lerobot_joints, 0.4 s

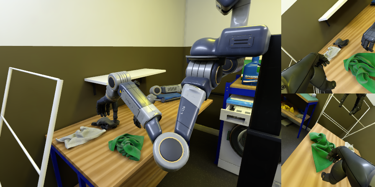R joints 12 52 -77 73 70 -54 -30, 468 103 894, 0 5 -100, 17 98 5, 46, tips 15 16 124, 21 77 125, 4 77 125, -12 78 122, -28 80 109. L joints 88 54 -66 112 61 -79 -2, 448 363 1053, 9 -2 -100, -98 16 -9, 59, tips 15 -10 125, 21 -84 126, 4 -84 125, -13 -84 122, -28 -87 109. Torso joints 650. Base. Camera -102 754 1354, 64 -71 -28, -75 -66 -3
{"right_j1.pos": 12.5, "right_j2.pos": 52.5, "right_j3.pos": -76.6, "right_j4.pos": 72.9, "right_j5.pos": 69.6, "right_j6.pos": -54.1, "right_j7.pos": -30.5, "right_grip.pos": 48, "right_thumb_x.pos": 14.5, "right_thumb_y.pos": 16.1, "right_thumb_z.pos": 124.0, "right_index_x.pos": 20.8, "right_index_y.pos": 77.2, "right_index_z.pos": 125.1, "right_middle_x.pos": 4.0, "right_middle_y.pos": 77.0, "right_middle_z.pos": 125.4, "right_ring_x.pos": -12.4, "right_ring_y.pos": 78.1, "right_ring_z.pos": 121.7, "right_little_x.pos": -27.6, "right_little_y.pos": 80.3, "right_little_z.pos": 109.5, "left_j1.pos": 88.0, "left_j2.pos": 53.5, "left_j3.pos": -66.3, "left_j4.pos": 111.6, "left_j5.pos": 61.5, "left_j6.pos": -78.9, "left_j7.pos": -2.0, "left_grip.pos": 62, "left_thumb_x.pos": 14.8, "left_thumb_y.pos": -9.6, "left_thumb_z.pos": 124.8, "left_index_x.pos": 21.0, "left_index_y.pos": -84.0, "left_index_z.pos": 125.5, "left_middle_x.pos": 3.8, "left_middle_y.pos": -83.9, "left_middle_z.pos": 125.3, "left_ring_x.pos": -12.7, "left_ring_y.pos": -84.3, "left_ring_z.pos": 122.0, "left_little_x.pos": -27.8, "left_little_y.pos": -87.3, "left_little_z.pos": 109.0, "t1.pos": 650.4, "forward.pos": 0.0, "left.pos": 0.0, "turn_left.pos": 0.0}

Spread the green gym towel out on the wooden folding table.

{"right_j1.pos": 7.9, "right_j2.pos": 49.8, "right_j3.pos": -76.4, "right_j4.pos": 62.8, "right_j5.pos": 75.7, "right_j6.pos": -48.7, "right_j7.pos": -43.7, "right_grip.pos": 48, "right_thumb_x.pos": 14.5, "right_thumb_y.pos": 15.8, "right_thumb_z.pos": 124.0, "right_index_x.pos": 20.7, "right_index_y.pos": 77.3, "right_index_z.pos": 125.1, "right_middle_x.pos": 4.0, "right_middle_y.pos": 77.8, "right_middle_z.pos": 125.9, "right_ring_x.pos": -12.5, "right_ring_y.pos": 78.2, "right_ring_z.pos": 121.7, "right_little_x.pos": -27.5, "right_little_y.pos": 80.1, "right_little_z.pos": 109.5, "left_j1.pos": 88.0, "left_j2.pos": 53.6, "left_j3.pos": -66.3, "left_j4.pos": 111.6, "left_j5.pos": 61.5, "left_j6.pos": -78.9, "left_j7.pos": -1.9, "left_grip.pos": 62, "left_thumb_x.pos": 14.8, "left_thumb_y.pos": -10.1, "left_thumb_z.pos": 124.8, "left_index_x.pos": 21.0, "left_index_y.pos": -83.7, "left_index_z.pos": 125.5, "left_middle_x.pos": 3.8, "left_middle_y.pos": -83.5, "left_middle_z.pos": 125.3, "left_ring_x.pos": -12.6, "left_ring_y.pos": -83.9, "left_ring_z.pos": 122.0, "left_little_x.pos": -27.5, "left_little_y.pos": -86.8, "left_little_z.pos": 109.1, "t1.pos": 650.2, "forward.pos": 0.0, "left.pos": 0.0, "turn_left.pos": 0.0}
